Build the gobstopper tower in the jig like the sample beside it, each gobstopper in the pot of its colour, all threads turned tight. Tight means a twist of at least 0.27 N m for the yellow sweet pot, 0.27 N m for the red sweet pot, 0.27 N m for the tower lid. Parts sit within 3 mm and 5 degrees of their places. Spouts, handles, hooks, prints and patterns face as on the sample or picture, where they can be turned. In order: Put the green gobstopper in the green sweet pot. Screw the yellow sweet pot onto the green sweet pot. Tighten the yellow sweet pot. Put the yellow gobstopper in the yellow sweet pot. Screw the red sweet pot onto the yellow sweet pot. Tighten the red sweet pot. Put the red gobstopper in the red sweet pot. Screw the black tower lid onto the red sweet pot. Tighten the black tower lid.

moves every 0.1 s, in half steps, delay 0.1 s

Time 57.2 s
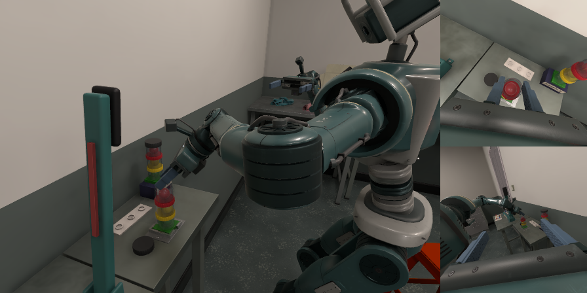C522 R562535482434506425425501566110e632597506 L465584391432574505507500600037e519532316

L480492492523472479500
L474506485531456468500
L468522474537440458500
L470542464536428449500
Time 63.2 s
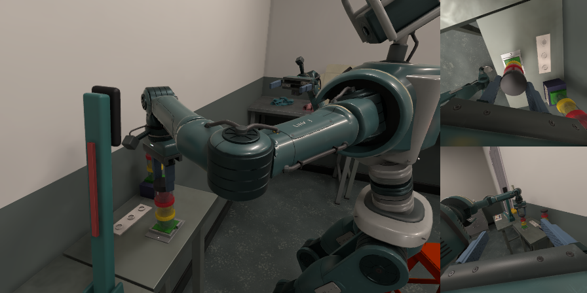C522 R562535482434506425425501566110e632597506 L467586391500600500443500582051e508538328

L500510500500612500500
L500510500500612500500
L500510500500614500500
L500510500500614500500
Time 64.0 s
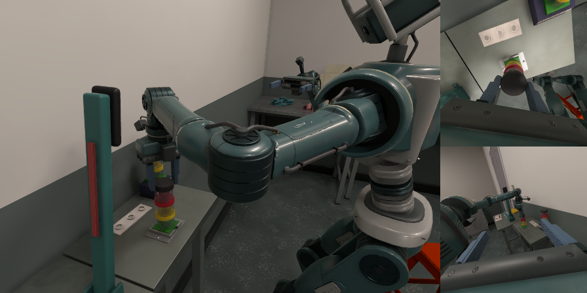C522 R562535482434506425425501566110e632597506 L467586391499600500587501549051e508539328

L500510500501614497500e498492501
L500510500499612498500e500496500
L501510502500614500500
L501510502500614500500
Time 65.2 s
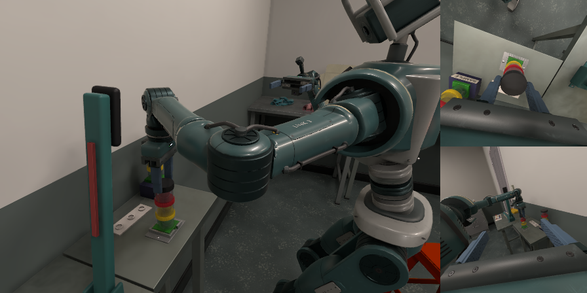C522 R562535482434506425425501566110e632597506 L467587391499600500469500405051e508539328

hold
L500500500
L502500499500496500500
L500496500500474500500
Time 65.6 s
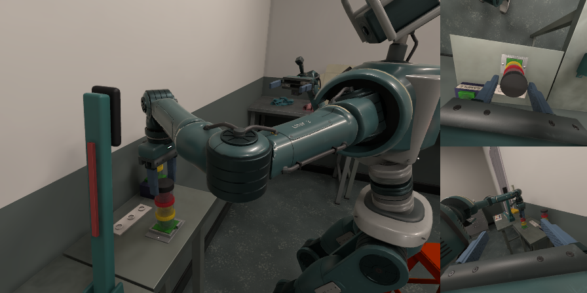C522 R562535482434506425425501566110e632597506 L467588391500600500456500410061e508539328

L500494500500448500500
L500492500500424500500e501494497
L500494500500408500500e501492497
L500496500501404502500
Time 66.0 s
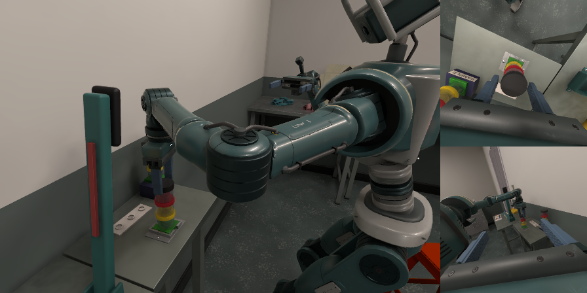C522 R562535482434506425425501566110e632597506 L467587391500600500490500400061e508538328

L500500500500402500500
L500500500500400500500
L500500500500400500500
L500500500500402500500
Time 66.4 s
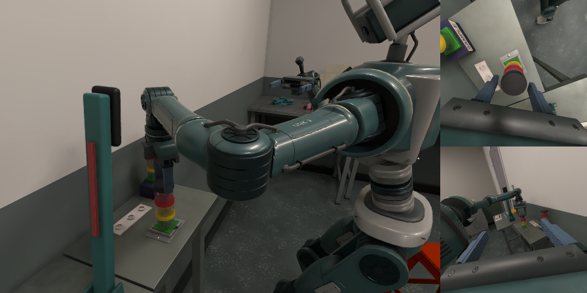C522 R562535482434506425425501566110e632597506 L467586391500600500559500419061e508538328

L500500500500406500500
L501500502500422500500
L500500500500444500487
L500500500500470500500
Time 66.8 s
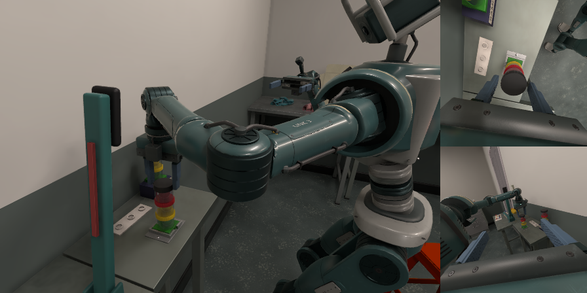C522 R562535482434506425425501566110e632597506 L467586391500600500597500474061e508538328

hold
hold
L500502500500506500500
L500506500500528500495
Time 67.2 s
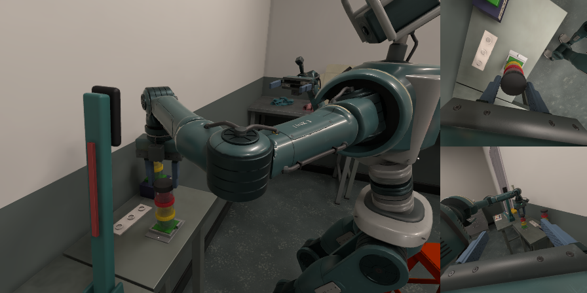C522 R562535482434506425425501566110e632597506 L467586391500600500599500487052e508539328

L500512500500556500500
L500512500500582500500
L500512500500598500500
L500512500500606500500
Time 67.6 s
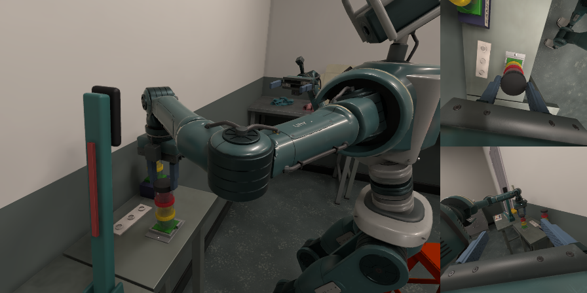C522 R562535482434506425425501566110e632597506 L467586391499600500588501452051e508539328

L500512500500608500500
L500512500500608500500e501494497
L500512500500604500500
L500512500499594498500
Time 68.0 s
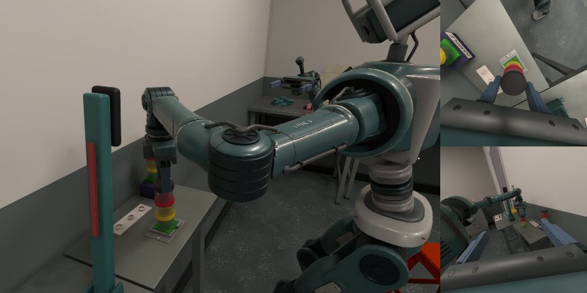C522 R562535482434506425425501566110e632597506 L467586391499600500529500404051e508538328

L501512502499580498500
L501512502500564500500
L501510502500550500500
L501508502499536498500
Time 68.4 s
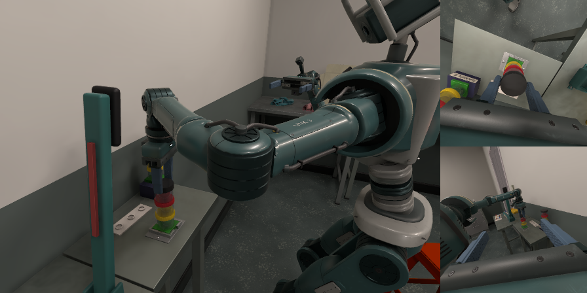C522 R562535482434506425425501566110e632597506 L467587391499600500474500404052e508538328

L501508502499524498500
L501506502500516500500
hold
hold
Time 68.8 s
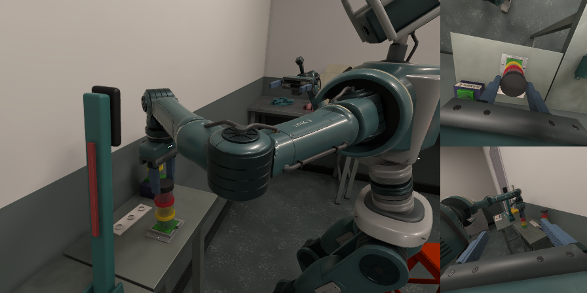C522 R562535482434506425425501566110e632597506 L467587391499600500459499409052e508538328

L499500503
L499496503502506499514
L499494503
L501496502500504500500
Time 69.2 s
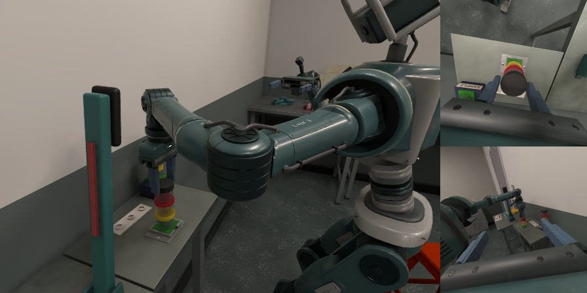C522 R562535482434506425425501566110e632597506 L467587391500600500457500410059e508538328

hold
L500498500500500500524
L500484500501496502500
L502470499501488506500
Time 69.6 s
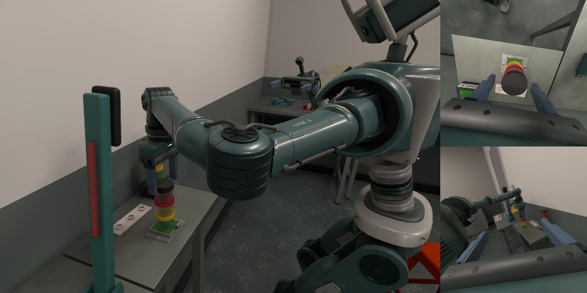C522 R562535482434506425425501566110e632597506 L467586391499600500457500410079e508538328

L508460498503478514500
L514458497507466521500
L522462495511456528500
L527468495515448533500
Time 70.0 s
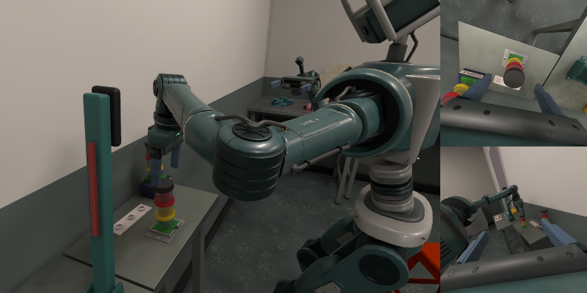C522 R562535482434506425425501566110e632597506 L469578391487599502476499403090e511536325

L529476496520446534500
L529484496524448533500
L527490495523454526500
L520494496520464521500
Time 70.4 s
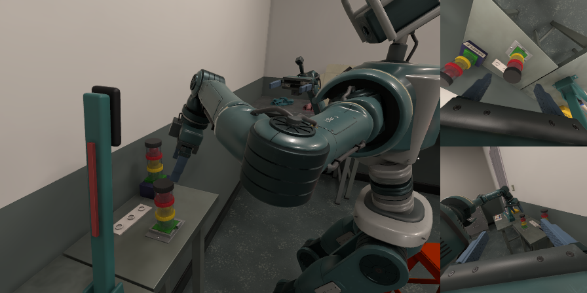C522 R562535482434506425425501566110e632597506 L476573390460592507513513402090e519531316

L514498497515476515500
L508500498508488507500
L503500501504494503500
hold
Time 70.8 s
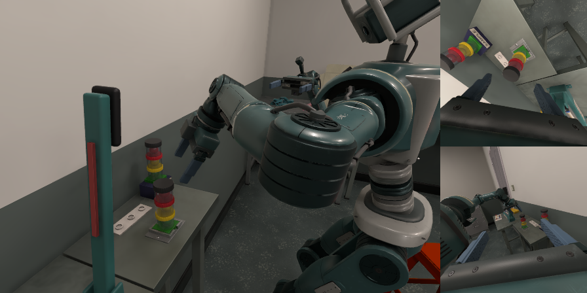C522 R562535482434506425425501566110e632597506 L478572389451587508526524406090e524529312

L500500500
hold
hold
hold
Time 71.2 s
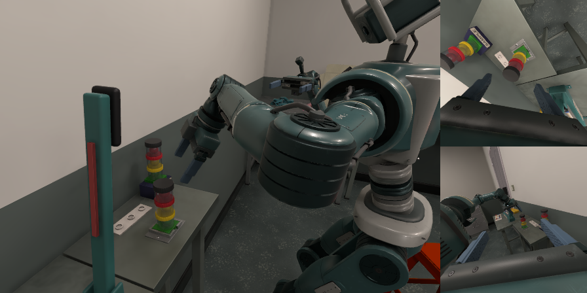C522 R562535482434506425425501566110e632597506 L478572389451587508527524407090e524529312

hold
hold
hold
hold
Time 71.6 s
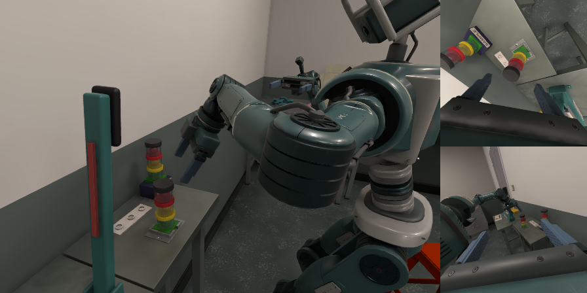C522 R562535482434506425425501566110e632597506 L478572389451587508527524407090e524529312

done
